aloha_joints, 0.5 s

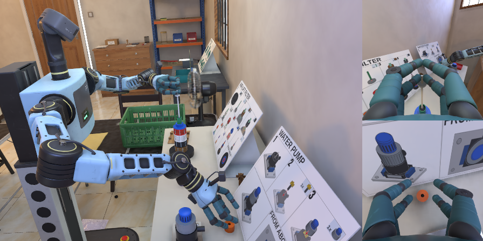R joints 90 71 -110 98 44 -45 160, 598 -427 857, 66 -20 -72, -30 -95 -1, 41, tips 19 -29 131, 19 29 131, -19 29 131, -19 -29 131. L joints 40 59 -39 133 -118 22 -77, 484 44 1114, 57 -82 -4, -82 -57 0, 0, tips 18 7 130, 19 -7 130, -19 -10 131, -19 8 131. Torso joints 643. Base. Camera 450 -1060 1451, 4 91 -40, 100 -7 -7
[0.704, 1.032, -0.674, 2.317, -2.055, 0.390, -1.342, 0.00, 0.018, 0.007, 0.130, 0.019, -0.007, 0.130, -0.019, -0.010, 0.131, -0.019, 0.008, 0.131, 1.571, 1.245, -1.919, 1.713, 0.760, -0.783, 2.788, 0.37, 0.019, -0.029, 0.131, 0.019, 0.029, 0.131, -0.019, 0.029, 0.131, -0.019, -0.029, 0.131, 0.643, 0.000, 0.000, 0.000]

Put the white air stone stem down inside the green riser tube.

[0.518, 1.035, -0.772, 2.259, -2.160, 0.198, -1.461, 0.00, 0.018, 0.005, 0.129, 0.019, -0.004, 0.129, -0.019, -0.005, 0.130, -0.019, 0.003, 0.129, 1.571, 1.245, -1.919, 1.713, 0.760, -0.783, 2.788, 0.38, 0.019, -0.029, 0.131, 0.019, 0.029, 0.131, -0.019, 0.029, 0.131, -0.019, -0.029, 0.131, 0.643, 0.000, 0.000, 0.000]
